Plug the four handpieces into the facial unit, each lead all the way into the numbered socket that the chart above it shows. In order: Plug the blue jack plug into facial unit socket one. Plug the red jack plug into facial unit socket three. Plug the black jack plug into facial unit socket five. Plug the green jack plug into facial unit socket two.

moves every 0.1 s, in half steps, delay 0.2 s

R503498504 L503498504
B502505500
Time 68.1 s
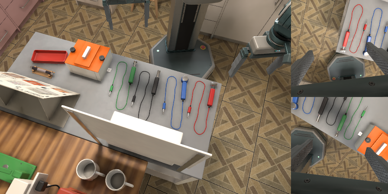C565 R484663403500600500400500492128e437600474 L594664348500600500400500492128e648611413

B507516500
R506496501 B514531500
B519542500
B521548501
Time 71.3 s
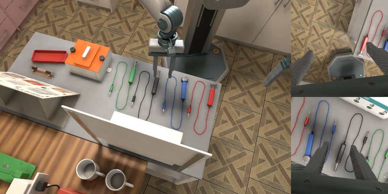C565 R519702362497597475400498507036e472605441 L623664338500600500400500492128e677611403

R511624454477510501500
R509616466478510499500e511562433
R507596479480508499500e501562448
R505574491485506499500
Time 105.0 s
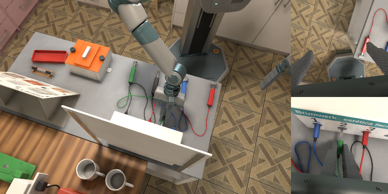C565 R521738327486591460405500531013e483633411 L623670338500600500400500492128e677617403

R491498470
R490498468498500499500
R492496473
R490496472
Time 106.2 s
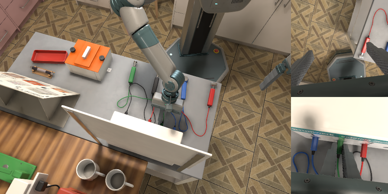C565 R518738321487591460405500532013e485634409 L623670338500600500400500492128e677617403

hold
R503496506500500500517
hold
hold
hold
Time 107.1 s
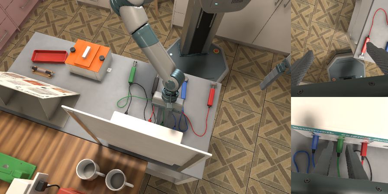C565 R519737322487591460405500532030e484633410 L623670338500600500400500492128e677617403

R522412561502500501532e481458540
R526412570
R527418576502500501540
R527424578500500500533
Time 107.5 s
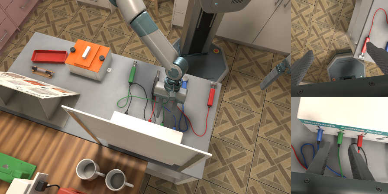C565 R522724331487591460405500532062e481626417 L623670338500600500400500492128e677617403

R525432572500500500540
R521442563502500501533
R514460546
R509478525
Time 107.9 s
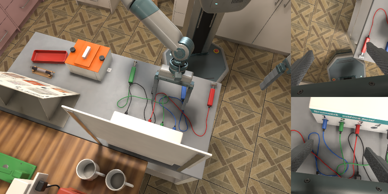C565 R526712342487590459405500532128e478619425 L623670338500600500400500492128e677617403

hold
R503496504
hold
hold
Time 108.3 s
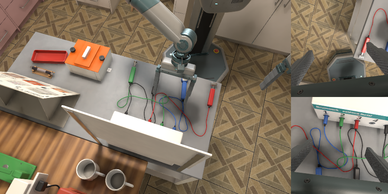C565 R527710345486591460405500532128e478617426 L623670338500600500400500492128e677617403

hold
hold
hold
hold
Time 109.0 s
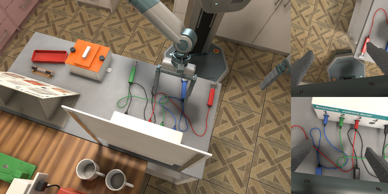C565 R527710345486591461405500532128e478617426 L623670338500600500400500492128e677617403

done
